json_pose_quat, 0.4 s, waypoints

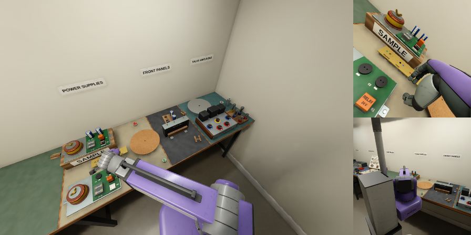R 424 492 99, 0 0 -100, 92 39 0, 32, tips 15 23 122, 23 71 123, 7 71 123, -8 32 78, -18 32 70. Base. Camera 35 159 836, 69 -12 -72, -17 -99 0
{"arm": {"position": [0.424, 0.492, 0.099], "rotation": [0.000, 0.553, 0.833, 0.000], "gripper": 0.032, "thumb": [0.015, 0.023, 0.122], "index": [0.023, 0.071, 0.123], "middle": [0.007, 0.071, 0.123], "ring": [-0.008, 0.032, 0.078], "little": [-0.018, 0.032, 0.070]}, "base": [0.000, 0.000, 0.000]}

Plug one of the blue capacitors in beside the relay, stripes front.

{"arm": {"position": [0.432, 0.482, 0.128], "rotation": [0.001, 0.557, 0.830, 0.000], "gripper": 0.045, "thumb": [0.015, 0.017, 0.122], "index": [0.023, 0.078, 0.123], "middle": [0.007, 0.078, 0.123], "ring": [-0.008, 0.031, 0.077], "little": [-0.018, 0.032, 0.071]}}
